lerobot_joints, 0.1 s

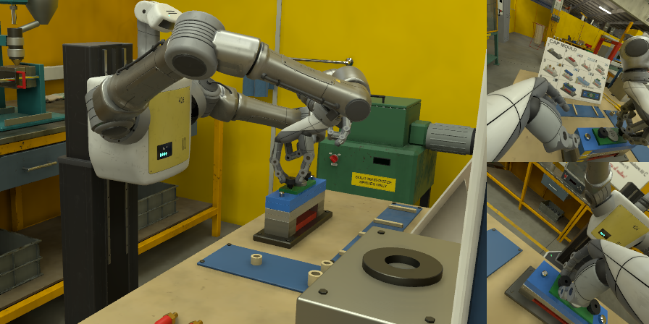R joints 114 51 -121 79 -33 101 31, 548 -190 132, 0 -1 -100, -100 0 0, 17, tips 16 35 134, 26 68 135, 7 68 135, -11 46 60. L joints 55 51 -26 118 -113 63 -94, 561 18 180, -1 -81 -58, -100 2 0, 30, tips 13 -18 134, 16 -83 135, 7 -47 80, -11 -43 71. Torso joints 567. Base. Camera 963 -1408 484, -39 89 -24, 91 41 3
{"right_j1.pos": 114.3, "right_j2.pos": 51.4, "right_j3.pos": -120.5, "right_j4.pos": 78.5, "right_j5.pos": -33.1, "right_j6.pos": 101.0, "right_j7.pos": 31.2, "right_grip.pos": 17, "right_thumb_x.pos": 15.9, "right_thumb_y.pos": 34.7, "right_thumb_z.pos": 134.0, "right_index_x.pos": 26.2, "right_index_y.pos": 68.1, "right_index_z.pos": 135.3, "right_middle_x.pos": 6.6, "right_middle_y.pos": 68.1, "right_middle_z.pos": 134.9, "right_ring_x.pos": -10.7, "right_ring_y.pos": 46.3, "right_ring_z.pos": 60.1, "left_j1.pos": 55.3, "left_j2.pos": 50.9, "left_j3.pos": -26.2, "left_j4.pos": 118.2, "left_j5.pos": -112.9, "left_j6.pos": 63.4, "left_j7.pos": -94.2, "left_grip.pos": 29, "left_thumb_x.pos": 13.3, "left_thumb_y.pos": -18.3, "left_thumb_z.pos": 134.2, "left_index_x.pos": 16.3, "left_index_y.pos": -82.9, "left_index_z.pos": 135.3, "left_middle_x.pos": 6.8, "left_middle_y.pos": -46.5, "left_middle_z.pos": 79.6, "left_ring_x.pos": -10.9, "left_ring_y.pos": -43.3, "left_ring_z.pos": 71.0, "t1.pos": 567.4, "forward.pos": 0.0, "left.pos": 0.0, "turn_left.pos": 0.0}

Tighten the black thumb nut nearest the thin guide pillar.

{"right_j1.pos": 114.4, "right_j2.pos": 58.0, "right_j3.pos": -123.3, "right_j4.pos": 82.8, "right_j5.pos": -22.8, "right_j6.pos": 88.8, "right_j7.pos": 51.7, "right_grip.pos": 2, "right_thumb_x.pos": 15.9, "right_thumb_y.pos": 53.7, "right_thumb_z.pos": 128.0, "right_index_x.pos": 24.6, "right_index_y.pos": 59.2, "right_index_z.pos": 132.8, "right_middle_x.pos": 6.0, "right_middle_y.pos": 59.2, "right_middle_z.pos": 131.6, "right_ring_x.pos": -10.7, "right_ring_y.pos": 46.2, "right_ring_z.pos": 60.2, "left_j1.pos": 55.4, "left_j2.pos": 50.9, "left_j3.pos": -26.2, "left_j4.pos": 118.1, "left_j5.pos": -112.8, "left_j6.pos": 63.4, "left_j7.pos": -94.2, "left_grip.pos": 29, "left_thumb_x.pos": 13.1, "left_thumb_y.pos": -17.5, "left_thumb_z.pos": 134.1, "left_index_x.pos": 16.3, "left_index_y.pos": -82.9, "left_index_z.pos": 135.3, "left_middle_x.pos": 6.8, "left_middle_y.pos": -47.2, "left_middle_z.pos": 79.1, "left_ring_x.pos": -10.9, "left_ring_y.pos": -43.3, "left_ring_z.pos": 71.1, "t1.pos": 566.6, "forward.pos": 0.0, "left.pos": 0.1, "turn_left.pos": 0.0}
